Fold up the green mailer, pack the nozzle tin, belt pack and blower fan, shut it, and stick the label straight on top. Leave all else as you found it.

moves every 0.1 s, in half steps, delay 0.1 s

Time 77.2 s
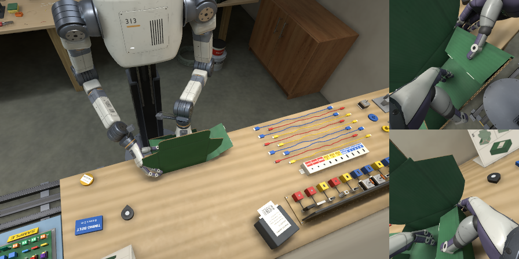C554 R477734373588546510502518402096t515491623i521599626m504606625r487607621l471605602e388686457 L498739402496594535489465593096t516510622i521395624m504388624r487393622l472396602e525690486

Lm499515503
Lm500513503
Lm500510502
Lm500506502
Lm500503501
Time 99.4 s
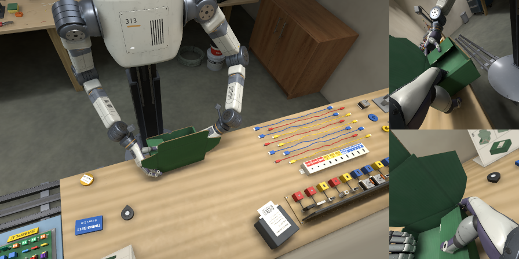C554 R477734374588546510502518402096t515492623i521606624m504606625r487607621l471605602e388685458 L524744403490599497594511533037t515475624i521422625m504422624r488425621l473424609e564675485

L491500496i500507500m500508500
L488498496i500505500m500505500r500502500
L490498495
L490498495
L490498495
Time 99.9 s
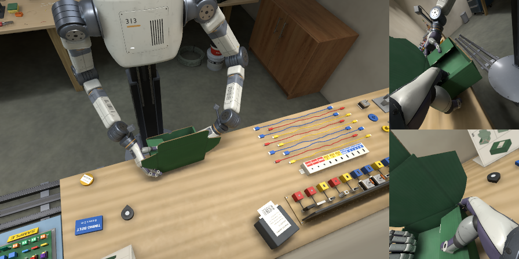C554 R477734374588546510502518402096t515492623i521606624m504606625r487607621l471605602e388685458 L522743402490599497594511533029t515476624i521431625m504431625r488430622l473428609e563675485

hold
hold
hold
hold
hold
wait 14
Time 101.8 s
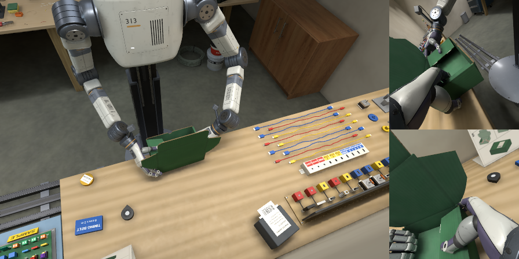C554 R477734374588546510502518402096t515492623i521606624m504606625r487607621l471605602e388685458 L521743401490599497594511533029t515476624i521431625m504431625r488430622l473428609e563676484

hold
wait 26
L496482505502496496500r500504500l500504500
L494462509503494493500t501490498i500506499m500502499
L493446511504494491500t500497500i500503500m500503500r500503500
L496438509504494491500t501488497i500507498m500504499
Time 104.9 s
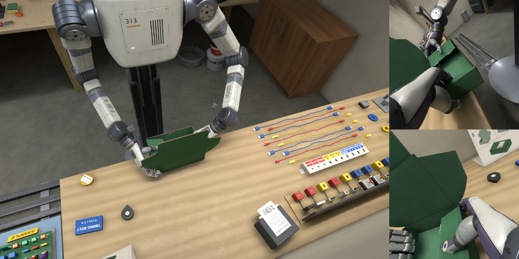C554 R477734374588546510502518402096t515492623i521606624m504606625r487607621l471605602e388685458 L520739402493600498593508535023t516471623i521434625m504432625r488433622l473431609e565674486

L500426507504496491500t499502501i500500501m500502501
L506422506504498491500t501489497i500506498m500502499
L516444506503500493500t499505502i500497501m500499501
L523478509m500500501
L520508509t499508502m500499501
